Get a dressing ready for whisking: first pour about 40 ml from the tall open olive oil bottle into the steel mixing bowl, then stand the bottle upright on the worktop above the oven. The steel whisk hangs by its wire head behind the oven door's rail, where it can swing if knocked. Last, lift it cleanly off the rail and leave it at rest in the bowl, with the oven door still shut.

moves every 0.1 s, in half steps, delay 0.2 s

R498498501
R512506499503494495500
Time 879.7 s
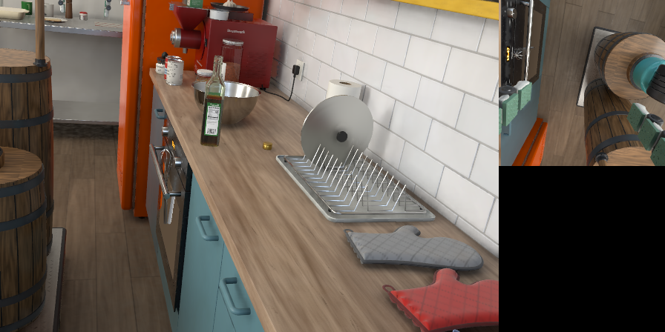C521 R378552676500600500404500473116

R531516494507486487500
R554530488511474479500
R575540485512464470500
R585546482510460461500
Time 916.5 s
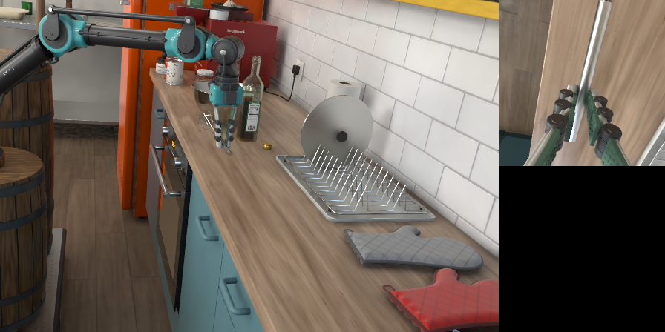C521 R495608610511599500595489529012

R479422600499512483500
R487444617499512486500
R496464625497512490500
R501478628498512491500
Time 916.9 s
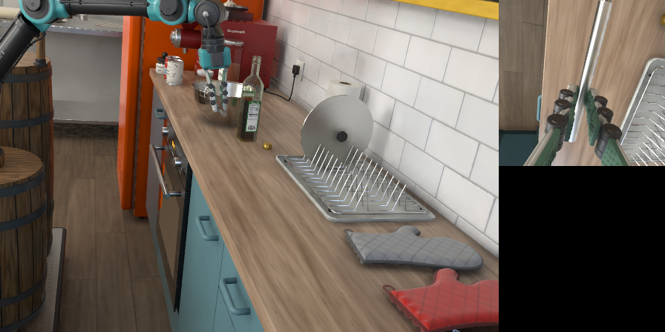C521 R491592630524597496595478521012

R504488632498512491500
R504488632498512491500
R504488632498514494500
R503488630498514494500
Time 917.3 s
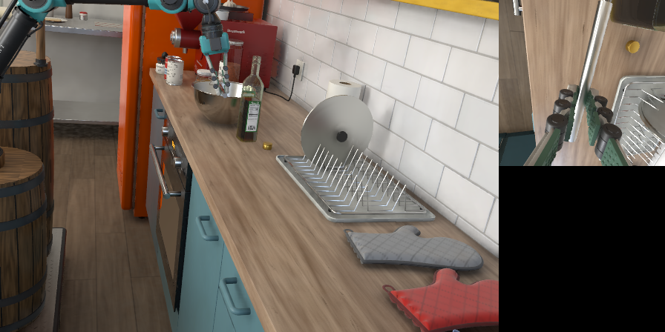C521 R492589655529595492595472514012

R502490620499512493500
R501490606499508493500
R502492580501506494500
R500494556500504497500
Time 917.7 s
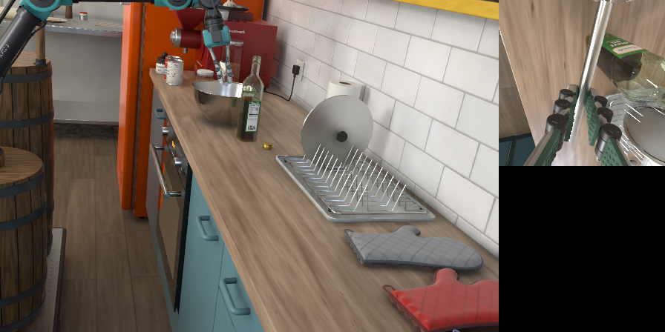C521 R493587681532594486595468505012

R498496527502502499500
hold
hold
hold
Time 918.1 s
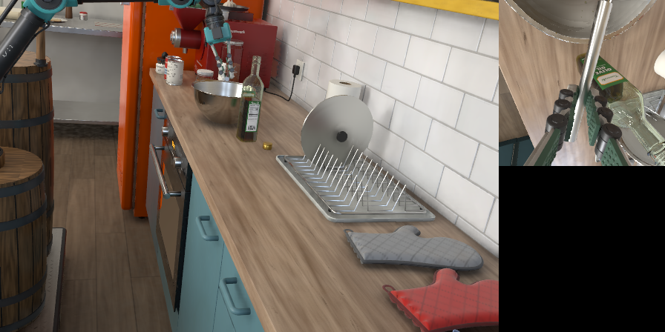C521 R493586691534593485594466502012

R498496501
R498502504494500499500
R496510508486500498500
R494520512474500500500
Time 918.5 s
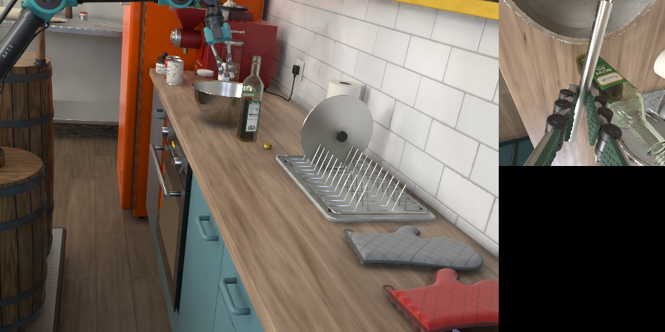C521 R493587691534593485594466502012

R492528516467500500500
R492532519463500501500
R492532522461502502500
R493528523466502501500
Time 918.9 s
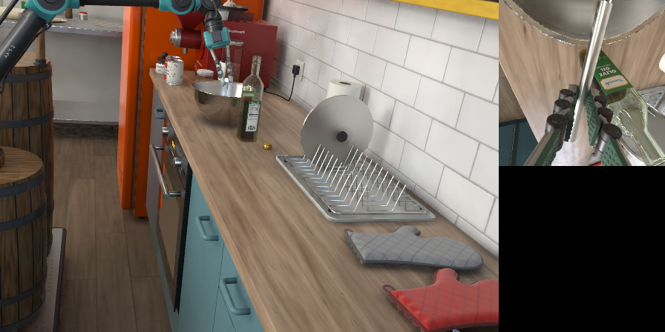C521 R492593694534587463594467511012

R496522521473500501500
R496516518480500500500
R497510515484500500500
R499506511490500500500
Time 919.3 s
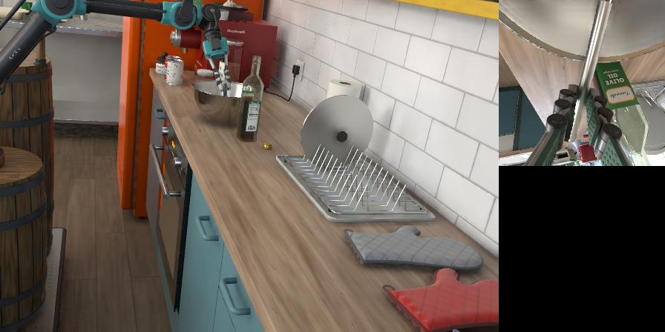C521 R492599699534577445594471517012

R498502507
hold
hold
hold
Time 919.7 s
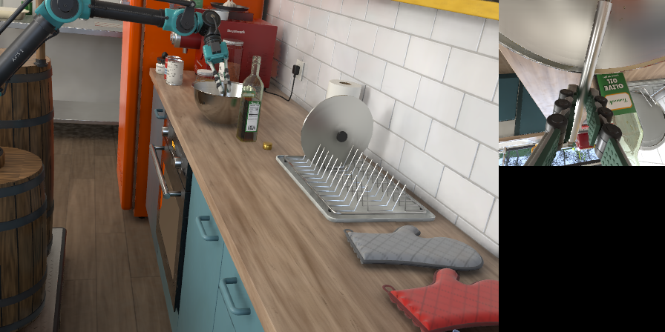C521 R492600700533574442594472518012

hold
hold
R499498498
hold
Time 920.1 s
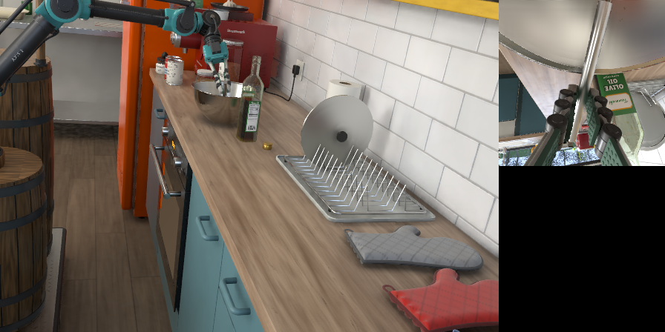C521 R492600700533574442594472518012

hold
R497496500
hold
R497496500500500500521
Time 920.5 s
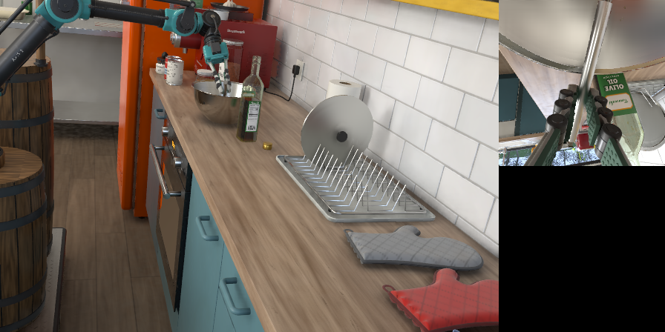C521 R492600700533574442594472518012

hold
hold
hold
hold
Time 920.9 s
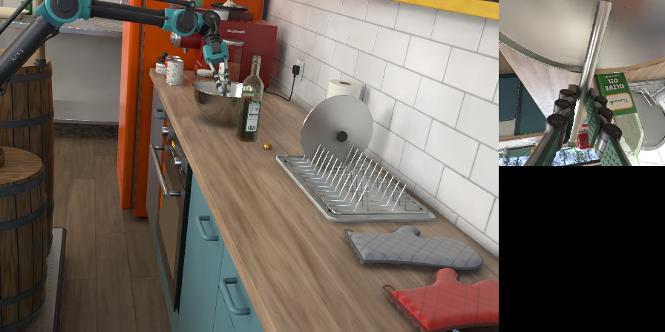C521 R492600700533574442594472518023

hold
hold
hold
hold
